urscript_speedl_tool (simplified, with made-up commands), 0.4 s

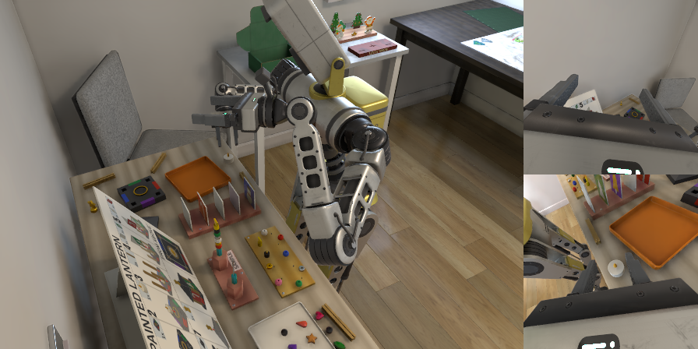R -139 931 1311, 11 56 -82, -99 1 -13, 51. L -126 490 817, -98 7 21, 22 19 96, 110. Base. Camera 1003, -1 64 77, 100 1 0

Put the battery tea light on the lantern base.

right: speedl(in_tool([-0.025, 0.000, 0.016, 0.02, -0.04, -0.02]), a=5)
right: rq_move(137)
left: speedl(in_tool([0.000, 0.000, 0.000, 0.00, 0.00, 0.00]), a=5)
left: rq_move(0)
set_base([0.000, 0.000, 0.000])
